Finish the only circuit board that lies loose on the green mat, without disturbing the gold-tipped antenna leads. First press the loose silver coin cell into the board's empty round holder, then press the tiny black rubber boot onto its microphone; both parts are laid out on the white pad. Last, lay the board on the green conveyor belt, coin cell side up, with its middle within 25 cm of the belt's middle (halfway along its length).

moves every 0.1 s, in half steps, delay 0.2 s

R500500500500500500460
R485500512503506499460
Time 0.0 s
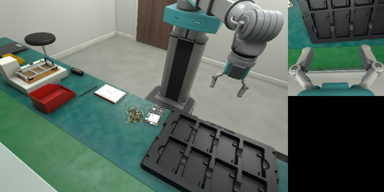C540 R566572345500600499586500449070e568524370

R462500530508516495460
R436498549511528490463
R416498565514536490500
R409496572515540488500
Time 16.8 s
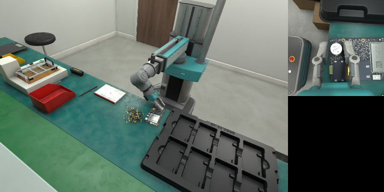C540 R533645401567570473463500407024e514611434

hold
hold
R500498500500500500485
hold
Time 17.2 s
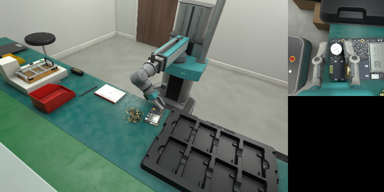C540 R533644401567570473463500407024e514610434

hold
hold
hold
hold
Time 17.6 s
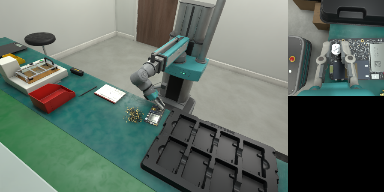C540 R533644401567570473463500407010e514610434

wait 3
R500500500
R500502500
R500504500
R500504500
R500504500
hold
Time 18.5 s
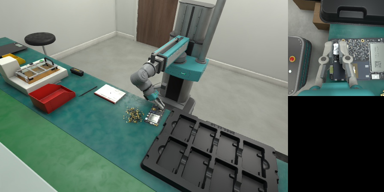C540 R533645401567570474463500407007e514611434

R500500500
hold
hold
hold
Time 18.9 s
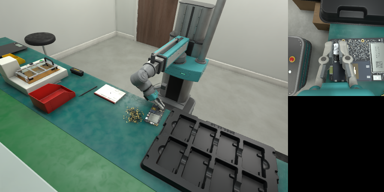C540 R533645401567569473463500407007e514611434

hold
R500498500
R500492500e500492500
R500480500e500482500
R500476500e500478500
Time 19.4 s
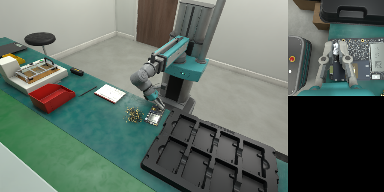C540 R533645401567570474463500407007e514611434

R500484500e500484500
hold
hold
R469500511500502500505
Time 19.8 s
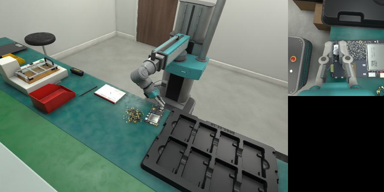C540 R533641401567570474463500407007e514607434

R436500523500504500500
R407500531500506500500
R389500536500506500500
R380500540500508500500
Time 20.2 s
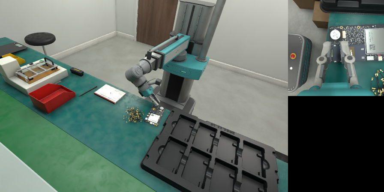C540 R524641404566570472461500408012e508607437

R380500540500508500500
R380500540500506500500
R379500541500506500500
R379502541502508501500
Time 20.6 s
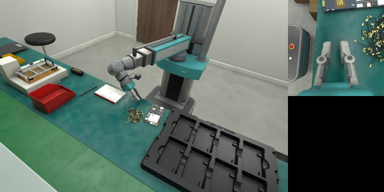C540 R498641412564569468456500410012e487607444

R383502539502508501500
R399502533500506500500
R419500527500504500500
R445500519
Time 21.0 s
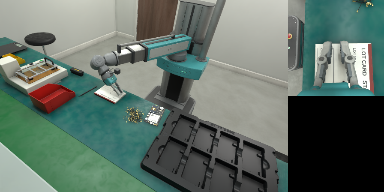C540 R472641421563569465451500413012e465607451

R466500512502502501500
R482500505
hold
hold
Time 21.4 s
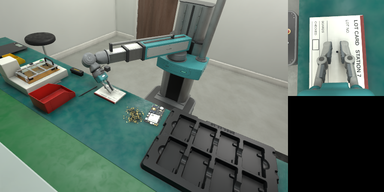C540 R462641425562569463449500414012e453607455

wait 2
R500500500
R500502500
R500506500
R500508500
R500508500
R500508500
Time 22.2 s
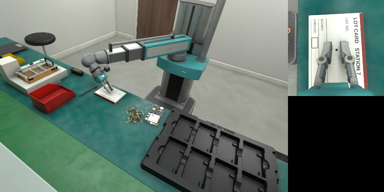C540 R461642425562570464449500414012e453608455

R500508500
R500508500
R500506500
R500504500
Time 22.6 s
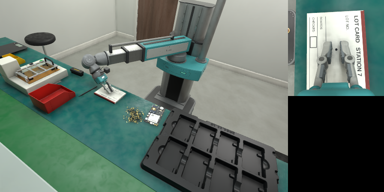C540 R461644425562570464449500414012e453610455

hold
R500500500
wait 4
R500500500500500500488
hold
hold
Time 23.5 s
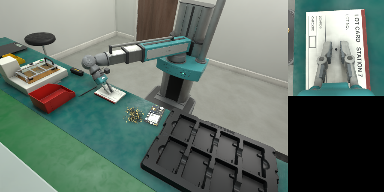C540 R461644425562570464449500414013e453610455

hold
hold
hold
hold
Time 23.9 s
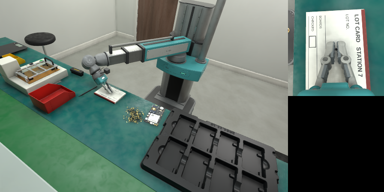C540 R461644425562570464449500414003e453610455

hold
R500496500
R500486500e500486500
R500476500e500476500
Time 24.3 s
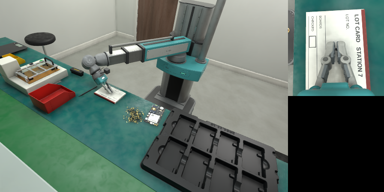C540 R461644425562570464449500414002e453610455

R500474500e500476500
hold
hold
hold
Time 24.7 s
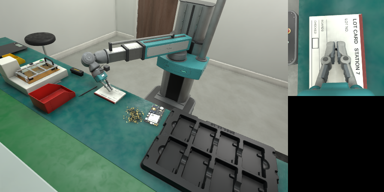C540 R461640425562570464449500414002e453606455

R524500485500498500500
R551498468500496500500
R577498454500496500500
R589498445500494500500
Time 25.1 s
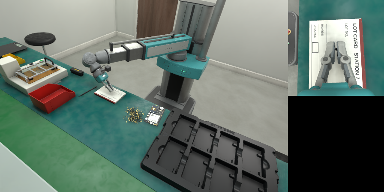C540 R465640422562570464450500413002e454606454

R595498440500494500500
R595498440500494500500
R595498440500494500500
R596498438500494500500
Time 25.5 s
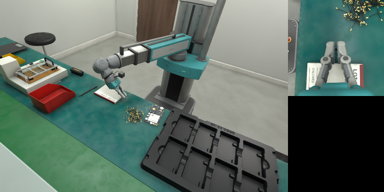C540 R484640410564570467454501411002e470606444

R596498438498494499500
R597498441498494499500
R595498440500494500500
R593498440500494500500
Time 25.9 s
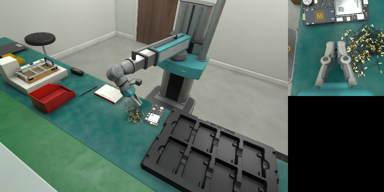C540 R505640397565570470458500409002e487606432

R580498449498496499500
R564498460498496499500
R544498471
R528498482500498500500
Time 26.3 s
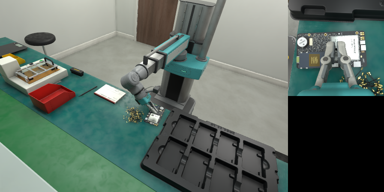C540 R524640385566570473462500408002e503606420

R513498491
hold
hold
hold
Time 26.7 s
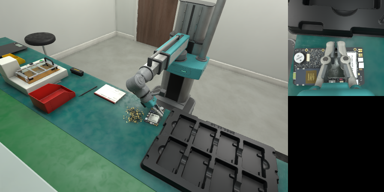C540 R529640382567570474463500407002e509606416

R500504500
R500514500e500514500
R500524500e500526500
R500526500e500526500
R500516500e500516500
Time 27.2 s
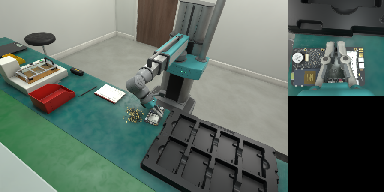C540 R529642382567570474463500407002e509607416

hold
R500498500
hold
hold
hold
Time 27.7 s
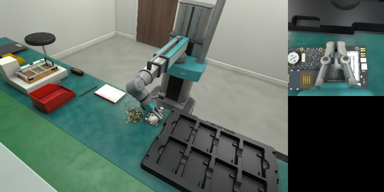C540 R529645382567570474463500407002e509611416

R503498499
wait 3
R500502500
R500506500e500506500
R500508500e500510500
R500506500e499508502
